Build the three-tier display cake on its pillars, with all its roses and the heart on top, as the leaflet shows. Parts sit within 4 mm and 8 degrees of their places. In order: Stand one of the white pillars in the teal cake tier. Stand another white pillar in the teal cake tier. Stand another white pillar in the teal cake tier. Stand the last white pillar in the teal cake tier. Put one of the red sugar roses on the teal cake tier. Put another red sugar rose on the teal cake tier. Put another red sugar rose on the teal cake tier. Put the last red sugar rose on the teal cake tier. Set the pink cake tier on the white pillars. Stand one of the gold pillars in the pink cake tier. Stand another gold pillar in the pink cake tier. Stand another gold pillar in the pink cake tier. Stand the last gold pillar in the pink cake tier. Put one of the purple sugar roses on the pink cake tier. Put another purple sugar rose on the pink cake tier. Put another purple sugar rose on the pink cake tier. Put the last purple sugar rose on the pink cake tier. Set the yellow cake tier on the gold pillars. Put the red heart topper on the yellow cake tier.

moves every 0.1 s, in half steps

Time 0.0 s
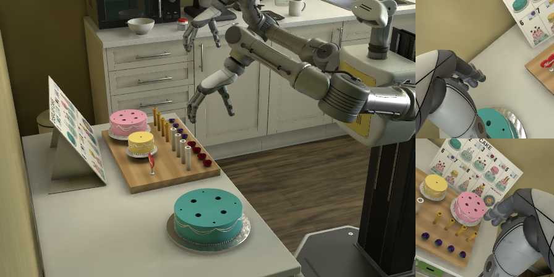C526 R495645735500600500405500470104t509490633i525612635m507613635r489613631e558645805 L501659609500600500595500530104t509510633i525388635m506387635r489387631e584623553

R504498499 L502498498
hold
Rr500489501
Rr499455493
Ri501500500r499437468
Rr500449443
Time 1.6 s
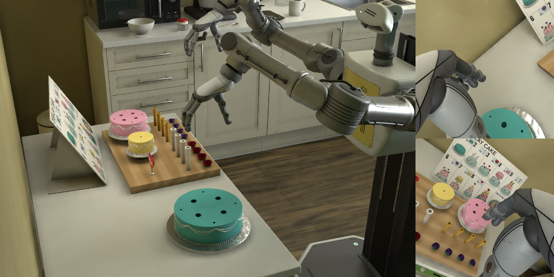C526 R496645719500600500404500474104t509490633i526612635m507613635r489543571e561645789 L497659592500600500596500526104t509510633i525388635m506387635r489387631e580623537

B517549486
B515542488
B511531491
B505516495
hold
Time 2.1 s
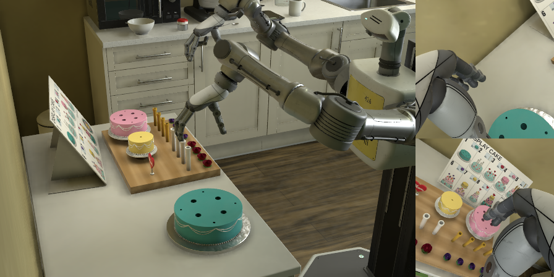C526 R497645706500600500403500477104t509490633i526612635m507613635r489543571e565644773 L494659580500600500597500523104t509510633i525388635m506387635r489387631e573623520

hold
hold
hold
hold
hold
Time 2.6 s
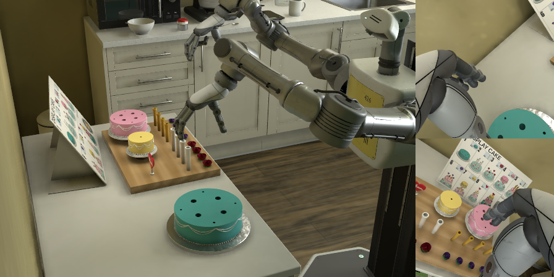C526 R497645707500600500403500477104t509490633i526612635m507613635r489543571e565645773 L494659581500600500597500523104t509510633i525388635m506387635r489387631e573623520

hold
hold
R502498500 L504498500
R502498498t500502501i500499500
R501504488t501506501i500496501m500496500 L509498489
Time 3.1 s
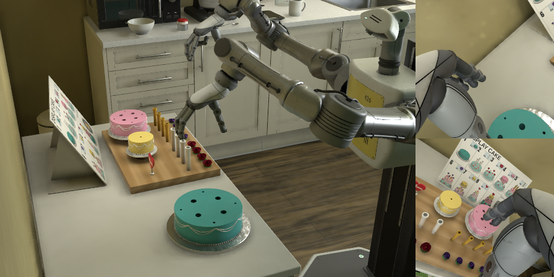C526 R497645707500600500403500477104t509491633i526611635m507613635r489543571e565645773 L494659581500600500597500523104t509510633i525388635m506387635r489387631e573623520

R496512476t501509501i500493500m500493500 L520496476
R488524459t502510500i500491500m500490500 L536494457
R480538440i500490500m500490500 L552492439
R473546427i500490500m500489500 L561490426
R471550421t500502499i500490500m500489500 L566488420
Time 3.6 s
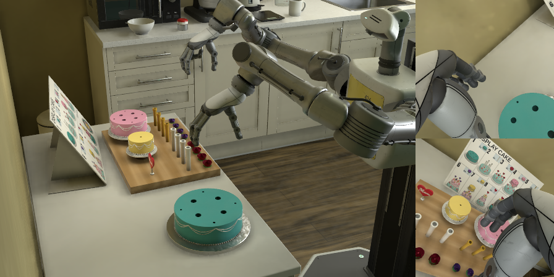C526 R491655693501600500403501477077t511502634i526595636m506597635r489543571e555650766 L506657567500600500597500523104t509510633i525388635m506387635r489387631e585623509

R471552421t501506500i500490500m500489500 L568488420
R471554421t501509500i500490500m500490500 L568488420
R473556423500502502500t502510500i500489500m500490500 L568490420
R473560425t502511500i500489500m500490500 L568490420
R473564429t502511500i500495500m500495500 L568488420
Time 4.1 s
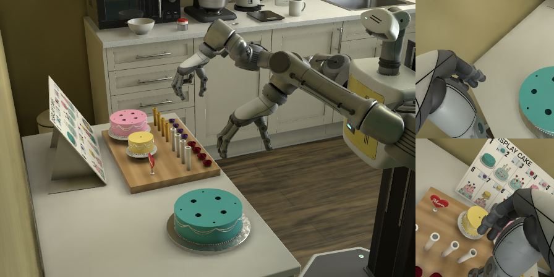C526 R483671672501600500402501478047t513516634i526579636m506580635r489543571e541661752 L524655545500600500597500523104t509510633i525388635m506387635r489387631e609624494

R474568433t502510500i500495500m500495500 L568488420
R478574440t500503499i500496499m500497499 L568488422
R481580448t501516497i499488498m500489497r500500498 L568490422
R486578460t500500501i500499500m500498500r501500500 L568490422
R490570475t500501501i500503501r500500501 L568490422
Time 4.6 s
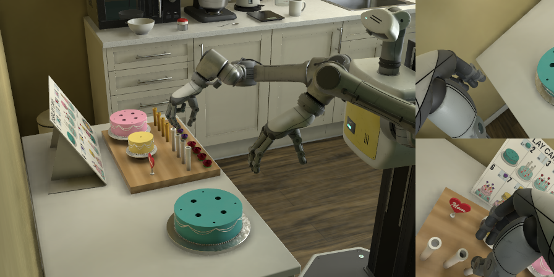C526 R477692657500600501402501478028t515527634i525572635m506573634r490543571e535673740 L542652523500600500597500523104t509510633i525388635m506387635r489387631e637625487

R495554487500502502500r500500501 L568488424
R500538496 L568488424
R502520500 L566488424
L566490422
L561490429
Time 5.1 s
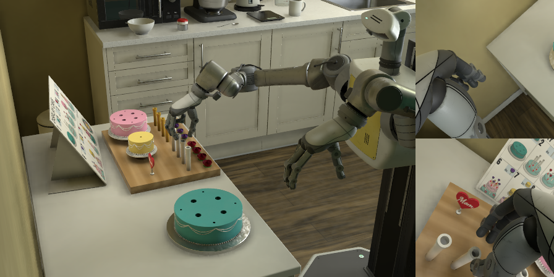C526 R477699656500600500402500479032t515527634i525575636m506575635r489543571e535679739 L560650502500600500597500523104t509510633i525388635m506387635r489387631e664622491

L554490439
L540494456e537502512
L525496472e520506504
L513496485e508504501
Le500502498
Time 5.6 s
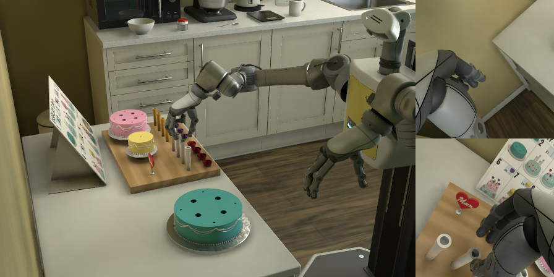C526 R477699656500600500402500479032t515527634i525575636m506575635r489543571e535679739 L568649492500600500597500523104t509510633i525388635m506387635r489387631e675621494

hold
hold
hold
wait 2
R502498504 L504494504
hold
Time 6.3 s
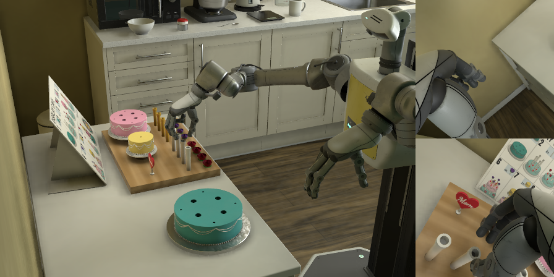C526 R477699656500600501402500479032t515527634i525575636m506575635r489543571e535679739 L568648492500600500597500523104t509510633i525388635m506387635r489387631e675622494

L502496504
hold
R502498502
R502500502t500502500i500497500m500498500
R502514504498500500500t501505500i500494500m500496500
R502526504t501505500i500494500m500496500
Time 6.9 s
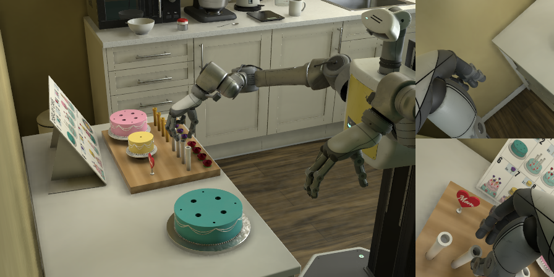C526 R477700656500600500402500479028t515529634i525572636m506573635r489543571e536680739 L568648492500600500597500523104t509510633i525388635m506387635r489387631e675622494

R502528504t501504500i500494500m500496500
R502522502t501503500i500494500m500496500
R502512502t500503500i500494499m500496500
Rt501503500i500494499m500495500
Rt501504500i500495500m500495500
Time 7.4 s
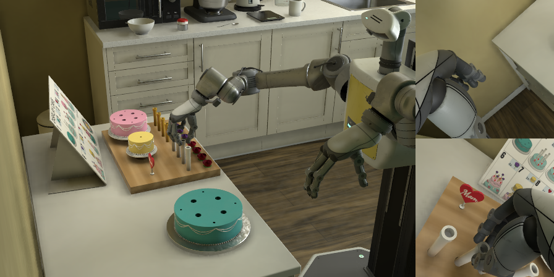C526 R477705656500600500402500479014t516534634i526562635m506566635r489543571e537682740 L568648492500600500597500523104t509510633i525388635m506387635r489387631e675622494

Rt500499500i500496500m500495500
Rt500504499i500500499m500499499
Rt501510497i499498498m500498498r500500497
Rt502516495i499497498m500496497
R502496502t501514496i499495498m500494497r500500497
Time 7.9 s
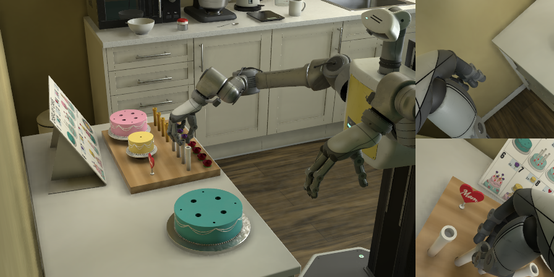C526 R477705657500600500402500479011t516536633i526562635m506565635r489543569e537682740 L568648492500600500597500523104t509510633i525388635m506387635r489387631e675622494

R502482502t501512496i499494498r500500497
R502470502t501512496r500500497
R502462502t501512496r500500497
R502456502t501512497r500501497
R502438500t501512497r500501497
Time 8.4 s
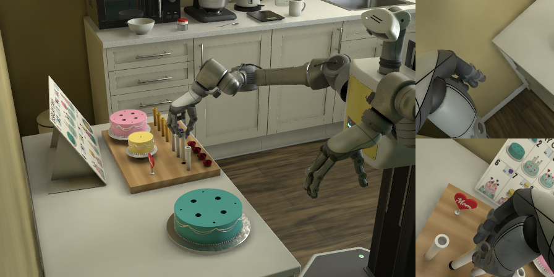C526 R477697657500600500402500479011t516536633i526561635m507565635r489544564e536678739 L568648492500600500597500523104t509510633i525388635m506387635r489387631e675622494

R502422496t501512496r500501497
R505408488t501512496e478444480
R510404477t501512496r500501498
R518410460t500512496
R524424442t500512496r500502499e473440451
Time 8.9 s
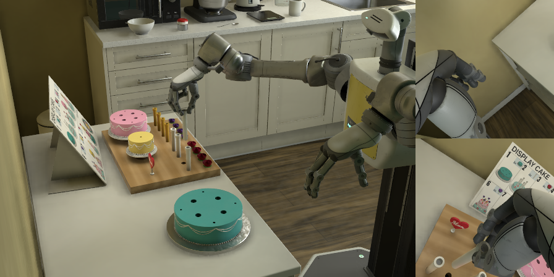C526 R480672649500600500402500479011t516536634i526561635m507565635r489546561e529665732 L568648492500600500597500523104t509510633i525388635m506387635r489387631e675621494

R530452422t500512496e473444443
R535478411t500512496e476448439 L502498502500500502500
R535498407t500512496e478462438
R535504407t500512496e481472430
R535510405t500511496e485468430
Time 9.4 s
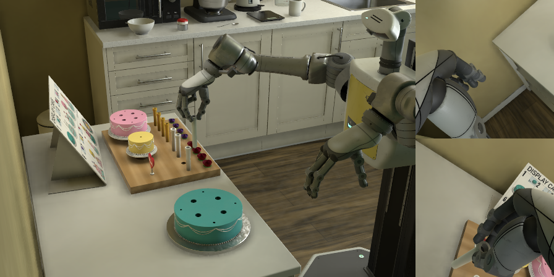C526 R488669624500600500402500479011t516536633i526561635m507565635r489547560e523652715 L568648492500600500597500523104t509510633i525388635m506387635r489387631e675621494

R535510405t500511496e487474424
R537508405t500512497
R537508405t500512497
R535508405t500512497e498478417
R535508407t500512496e504466418
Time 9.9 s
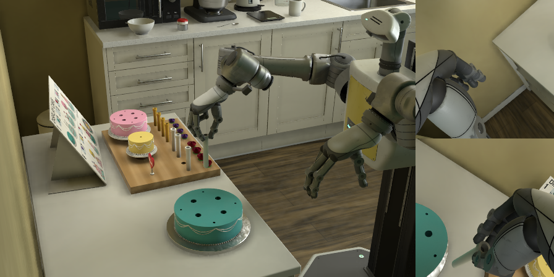C526 R498672597500600500402500479011t516536634i526561635m507565635r489547560e521646692 L568648492500600500597500523104t509510633i525388635m506387635r489387631e675622494

R537506407t500512496e506482412
R537510405t500512496e511496405
R535512405t500512496
R535512411t500512496
R531514423t500511496 L502496504
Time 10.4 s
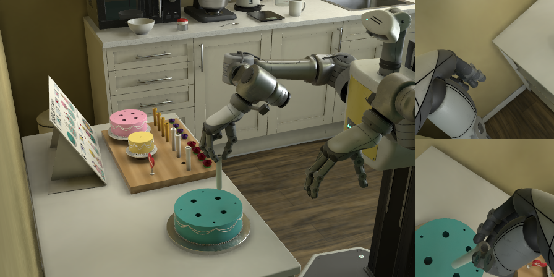C526 R507675571500600501402500479011t516536633i526561635m507565635r489547560e524643667 L568649492500600500597500523104t509510633i525388635m506387635r489387631e675622494

R526516438t500511496
R516518461t500512497
R508516481t500512497
R505508494t500512497
Rt500512496
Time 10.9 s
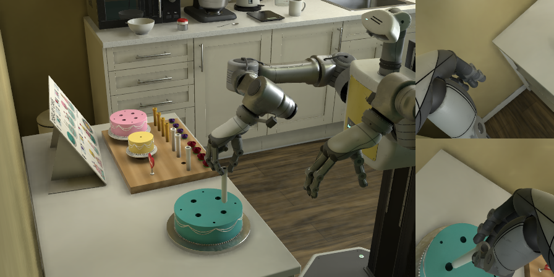C526 R510679563500600500402500479011t516536634i526561635m507565635r489547560e527645657 L568648493500600500597500523104t509510633i525388635m506387635r489387631e675622494

Rt500512496
Rt500512496
R502502502t500511496
R500514502t500511496
R498526502t500512497
R498532502t500512497
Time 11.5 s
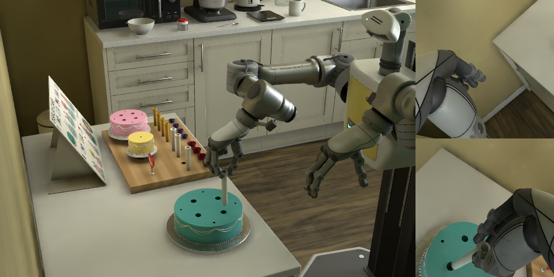C526 R510682563500600500402500479011t516536633i526561635m507565635r489547560e527647657 L568648492500600500597500523104t509510633i525388635m506387635r489387631e675622494

R500532502t500512497e498516502
R502528502t500512496
R502524502t500512496
R502534500t500512496
R502544498t500511496
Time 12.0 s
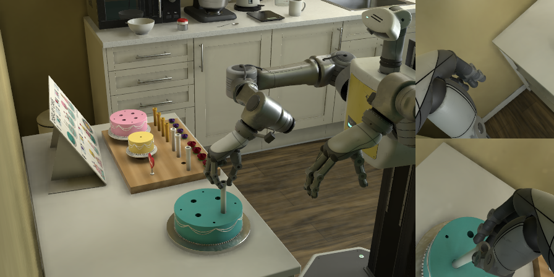C526 R509691563500600500402500479011t516536634i526561635m507565635r489547560e527652658 L568648493500600500597500523104t509510633i525388635m506387635r489387631e676621494

R502550500t500511496
R502548500t500511497
R502540502t500512497
R502524502t500512497
R502510502t500512497
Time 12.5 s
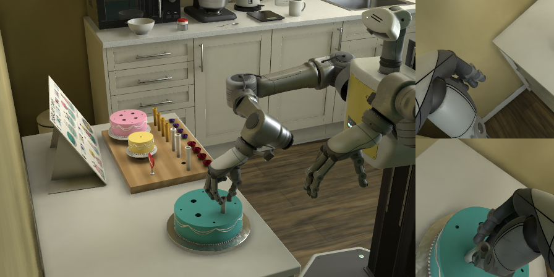C526 R509703562500600500402500479011t516536634i526561635m507565635r489547560e527659658 L568648492500600500597500523104t509510633i525388635m506387635r489387631e676621494

Rt500512496
Rt500512496
Rt500512496
Rt500508498i499496499m500495499
R502500502t500502500i500499500m500499500
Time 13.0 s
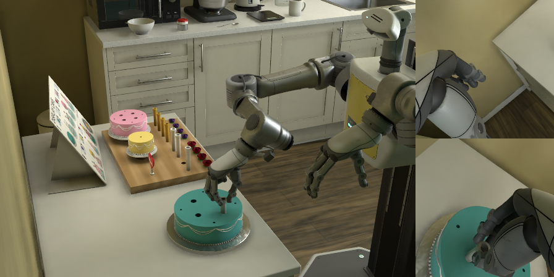C526 R509704562500600500402500479011t516536634i526562635m507566635r489547560e527660658 L568648492500600500597500523104t509510633i525388635m506387635r489387631e676621494

Rt500499500i500500499m500500499
Ri500501500m500501500
Rm500501500
Rt500499500i500502500m500501500
Rt500497500i500503500m500504500
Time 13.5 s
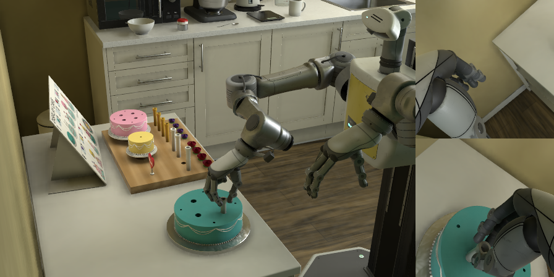C526 R509704562500600500402500479015t516534634i526563635m507567635r489547560e527660658 L568648492500600500597500523104t509510633i525388635m506387635r489387631e676621494

Rt499493500i500509500m500507500r500498503
R502496504t499493500i500510500m500507500r500499505
R502482504i500508500r500499506e500486502
R499464506r500499506e498474500 Le492508497
R496454518r500499505
